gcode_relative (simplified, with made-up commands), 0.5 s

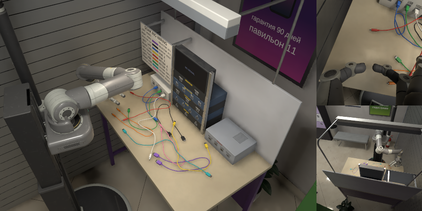R 343 478 82, 49 10 -86, 42 -90 13, 16, tips 0 -21 158, 30 124 157, 0 18 161, -30 125 157. Camera 146 -994 1338, 25 68 -69, 94 -35 0

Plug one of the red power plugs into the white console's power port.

G91 G1 X10.5 Y1.5 Z0.3 A1.4 B-3.1 C19.8 S16.2
